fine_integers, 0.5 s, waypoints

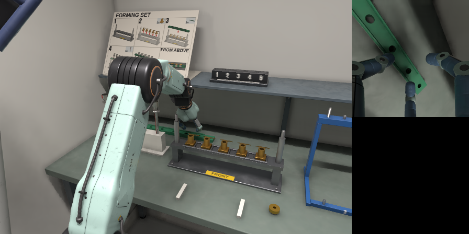R 668 50 67, 52 0 -85, 42 -87 26, 56, tips 0 -36 147, 31 18 147, -32 18 146. Base. Camera -235 -282 558, 82 37 -42, 40 -92 -3
66781,5044,6730,28026,7414,7889,5614,0,-3607,14674,3110,1776,14677,-3151,1809,14636,0,0,0

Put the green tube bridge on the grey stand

67779,5101,5860,28013,7540,7907,5657,0,-3641,14669,3163,1818,14675,-3154,1816,14630,-9,-3,0
